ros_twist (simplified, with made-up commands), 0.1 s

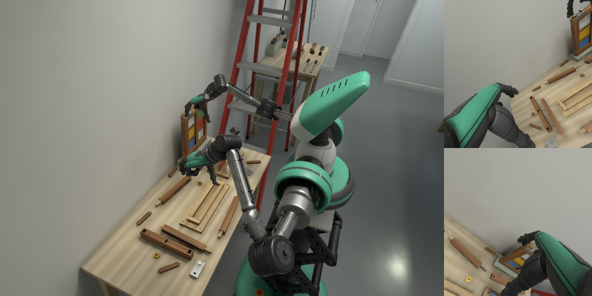R 592 -71 415, 0 0 -100, 100 0 0, 96, tips 15 -12 123, 24 105 124, 6 106 125, -10 40 66, -21 39 60. L 375 321 458, 0 -1 -100, -100 1 0, 96, tips 15 12 123, 24 -105 124, 6 -106 125, -10 -40 66, -21 -39 60. Base. Camera 40 960 1158, 29 -73 -62, -91 -41 5

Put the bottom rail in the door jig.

right_twist: {linear: {x: 0.000, y: 0.000, z: 0.000}, angular: {x: 0.00, y: 0.00, z: 0.00}}
right_gripper: {position: 0.096}
right_thumb: {thumb_x: 0.000, thumb_y: 0.000, thumb_z: 0.000}
right_index: {index_x: 0.000, index_y: 0.000, index_z: 0.000}
right_middle: {middle_x: 0.000, middle_y: 0.000, middle_z: 0.000}
right_ring: {ring_x: 0.000, ring_y: 0.000, ring_z: 0.000}
right_little: {little_x: 0.000, little_y: 0.000, little_z: 0.000}
left_twist: {linear: {x: 0.000, y: 0.000, z: 0.000}, angular: {x: 0.00, y: 0.00, z: 0.00}}
left_gripper: {position: 0.096}
left_thumb: {thumb_x: 0.000, thumb_y: 0.000, thumb_z: 0.000}
left_index: {index_x: 0.000, index_y: 0.000, index_z: 0.000}
left_middle: {middle_x: 0.000, middle_y: 0.000, middle_z: 0.000}
left_ring: {ring_x: 0.000, ring_y: 0.000, ring_z: 0.000}
left_little: {little_x: 0.000, little_y: 0.000, little_z: 0.000}
cmd_vel: {linear: {x: 0.130, y: 0.158}, angular: {z: -0.03}}
